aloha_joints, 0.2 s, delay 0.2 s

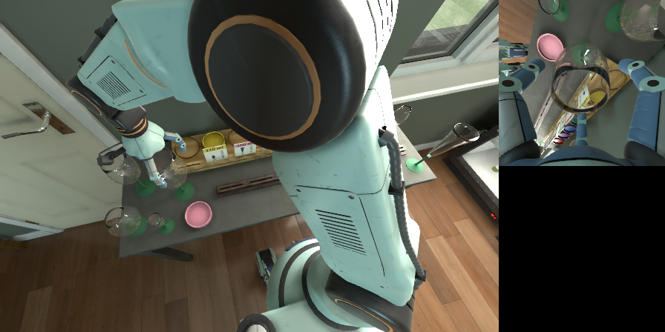R joints -46 25 94 -6 57 49, 355 368 227, -1 0 -100, 100 0 -1, 119, tips 0 -68 147, 59 34 147, -58 34 147. Torso joints 286. Base. Head -14 62. Camera 34 195 717, 45 -11 -88, -24 -97 0
[-0.798, 0.432, 1.635, -0.100, 0.992, 0.854, 0.84, 0.000, -0.068, 0.147, 0.059, 0.034, 0.147, -0.058, 0.034, 0.147, 0.286, 0.000, 0.000, 0.000, -0.240, 1.086]

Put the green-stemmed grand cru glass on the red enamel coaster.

[-0.793, 0.475, 1.669, -0.105, 0.914, 0.858, 0.84, 0.000, -0.068, 0.146, 0.059, 0.034, 0.147, -0.059, 0.034, 0.146, 0.286, 0.000, 0.000, 0.000, -0.238, 1.086]
